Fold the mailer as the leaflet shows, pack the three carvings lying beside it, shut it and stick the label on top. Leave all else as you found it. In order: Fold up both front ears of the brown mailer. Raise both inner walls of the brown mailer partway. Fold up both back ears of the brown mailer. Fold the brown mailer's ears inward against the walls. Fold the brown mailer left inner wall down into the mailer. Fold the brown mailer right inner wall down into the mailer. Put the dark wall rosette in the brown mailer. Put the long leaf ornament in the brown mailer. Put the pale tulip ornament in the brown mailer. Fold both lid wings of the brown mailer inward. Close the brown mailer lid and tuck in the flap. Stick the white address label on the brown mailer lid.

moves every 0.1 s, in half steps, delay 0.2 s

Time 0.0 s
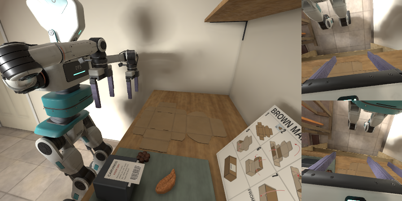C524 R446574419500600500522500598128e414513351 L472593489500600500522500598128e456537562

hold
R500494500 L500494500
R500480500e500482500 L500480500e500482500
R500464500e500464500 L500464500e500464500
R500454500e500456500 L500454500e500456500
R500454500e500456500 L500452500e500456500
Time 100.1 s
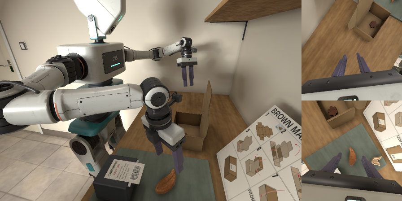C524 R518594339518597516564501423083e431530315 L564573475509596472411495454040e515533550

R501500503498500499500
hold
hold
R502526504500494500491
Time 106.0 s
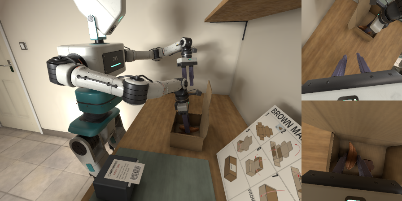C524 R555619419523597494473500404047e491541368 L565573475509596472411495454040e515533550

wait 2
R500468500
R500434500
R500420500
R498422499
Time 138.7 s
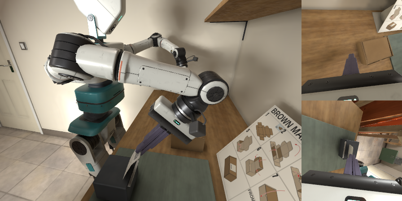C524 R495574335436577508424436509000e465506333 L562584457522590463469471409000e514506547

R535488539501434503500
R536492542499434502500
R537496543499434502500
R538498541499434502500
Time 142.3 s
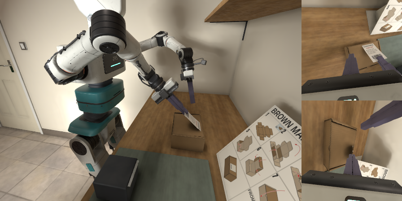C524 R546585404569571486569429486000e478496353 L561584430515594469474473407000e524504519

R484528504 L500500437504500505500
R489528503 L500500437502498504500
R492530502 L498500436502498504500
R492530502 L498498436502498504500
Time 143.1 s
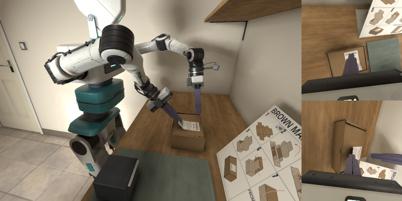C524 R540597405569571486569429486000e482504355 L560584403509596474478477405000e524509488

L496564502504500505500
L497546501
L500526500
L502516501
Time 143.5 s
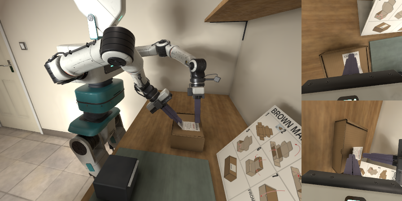C524 R540597405569571486569429486000e482505355 L560597401504597478479479405000e524517482

R500500500500500500512 L500514500
R500500500 L500514500
R500500500
hold
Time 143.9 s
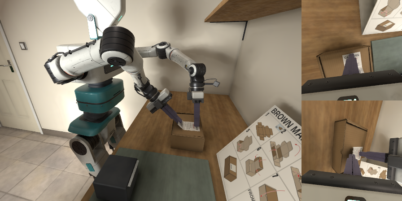C524 R540597405570571486569429486000e482505355 L560600401505597478479479405000e524519482

hold
R497498501501500503500
R495498501501500505500
R490502501502500508500
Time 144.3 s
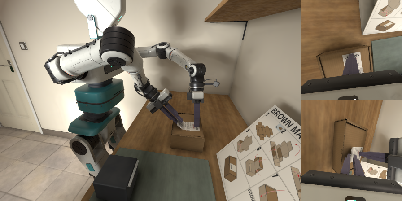C524 R540597405569571486569429486012e482505355 L560601401504597478479479405000e524519482

R483504501502500513500
R476504505501500517500
R471504506504500521500e490480497
R458502508504500521500e489478496
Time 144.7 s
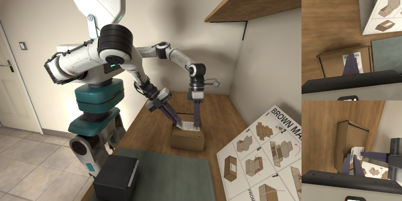C524 R537597405565575487574434485012e481503354 L560601401505597478479479405000e524519482

R450502510505500519500e490484494
R458520508504500514500e499502497
R475538504502500508500e510520503
R487552502e517532507
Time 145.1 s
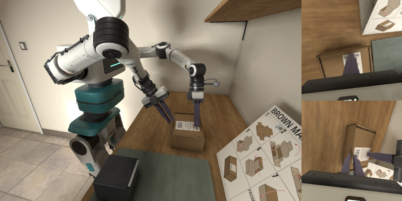C524 R528598407553584489582446484012e479500353 L560601401505597478479479405000e524519482

R498552499500500500500
R508532498
R518510497 L497512501502500501500
L484512504501500505500
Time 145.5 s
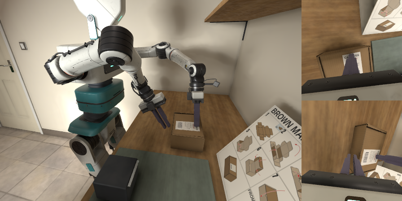C524 R525607408550586490584449483012e482506354 L560601401505597478479479405000e524519482

R505500499 L465514507503500511500
L450514510502500515500e502494504
L444516509504500516500e501498505
L446514510504500516500
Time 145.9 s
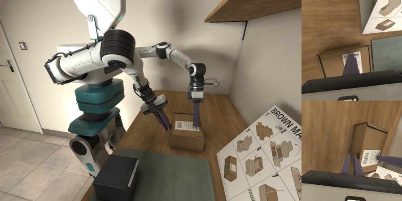C524 R526609408550586490584449483011e483507354 L558600402502598478480479404000e524519482

L446514510505502519500
L446514510505502519500
L444514509505502519500
L441514509505500519500
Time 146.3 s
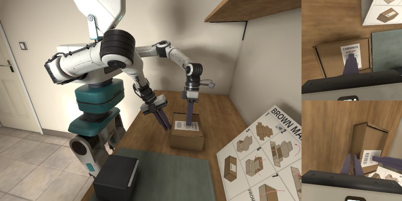C524 R526609408549586490585450483011e483507354 L549601404494598480482479404000e524518484

L446514510503500518500
L458514508504502514500
L475512504
L483500501
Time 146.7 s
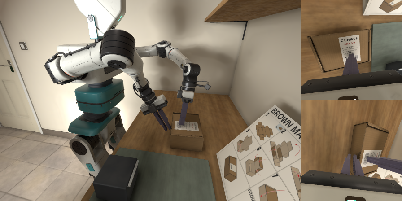C524 R526609408549587490585450483011e483507354 L540601405485597481484479403000e525518486

L487488502
L498486499
hold
hold
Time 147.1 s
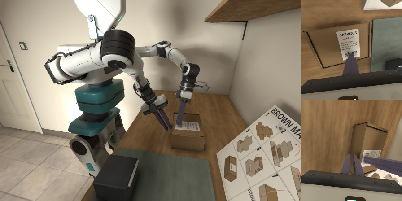C524 R527609408550586490584449483012e483507354 L538600406482597483484480403000e525518486

hold
R481486482499500502504 L508462510493500491510
R462468461500500504515 L519428523488500481517
R469460447501500505500 L528436551488500477500
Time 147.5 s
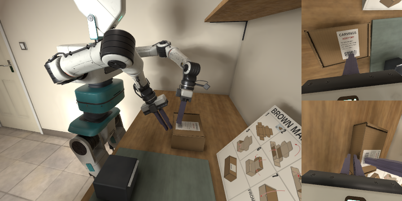C524 R527609408550586490584449483012e483507354 L538599405481597483484480403000e525517486

R487462436502500508520 L532464575491500481530
R496464432502500513500e432484434 L537478587492500482500
R497464435502500513511e431502431 L536480589494500483513
R495464434503500511500e431502443 L533478589494500483500
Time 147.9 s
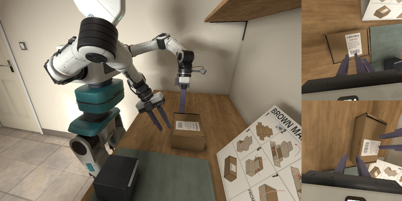C524 R521601397547588491586452483038e472500343 L543587416496597475481475405030e526507504

R494464431501500510511e433496453 L535478590494500483514
R496462432501500510500e435508457 L537478591494500483500
R496462432500500512510e442518461 L536478589494502483513
R496464432500500512500e449510472 L534480588496502484500
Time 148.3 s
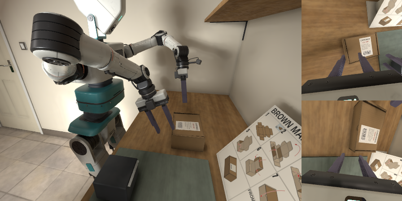C524 R520593382539592493590460482060e456500330 L551582436510595469477472407057e522502526

R496466437501500510500 L533480582495500485500
R496478463 L521488552496500491500e472502546
R498494487 L506498517e490496513
hold
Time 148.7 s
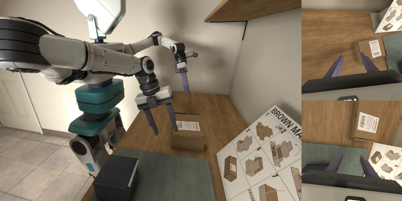C524 R519585367531595495593468482070e443502322 L559577455522591464472471408070e514504546

hold
hold
hold
hold
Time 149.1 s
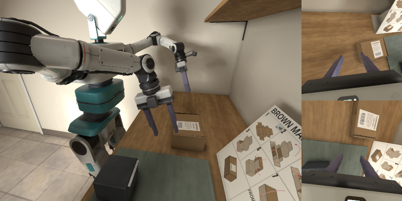C524 R519584366531595494593469482070e442502322 L560577457523591464472471409070e512504548

hold
hold
hold
hold
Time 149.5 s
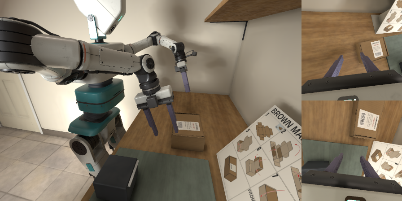C524 R519584366531595494593469482070e442502322 L560577457523591464472471409070e512504548

hold
hold
hold
hold
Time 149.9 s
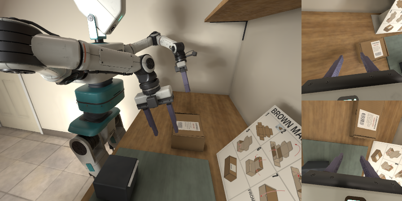C524 R519584366531595494593469482070e442502322 L560577457523591464472471409070e512504548

done
